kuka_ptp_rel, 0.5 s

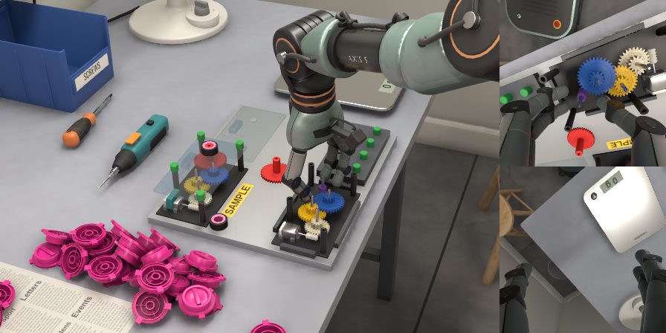R joints 57 -20 19 -11 -77 -70, 622 -18 216, 0 0 -100, 0 100 0, 126, tips 0 -75 146, 12 74 147, -12 74 147. L joints -20 25 91 31 -69 -83, 298 363 42, 2 -10 -99, -15 98 -10, 35, tips 0 26 146, 12 -26 146, -12 -25 146. Torso joints 889. Base. Camera -415 923 735, 69 -43 -59, -55 -83 -4

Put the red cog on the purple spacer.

R: PTP_REL {A1 0.31, A2 0.04, A3 -0.58, A4 0.11, A5 0.27, A6 0.06}
L: PTP_REL {A1 -0.98, A2 3.45, A3 8.30, A4 0.72, A5 -5.51, A6 12.35}
L: GRIP(34.7)
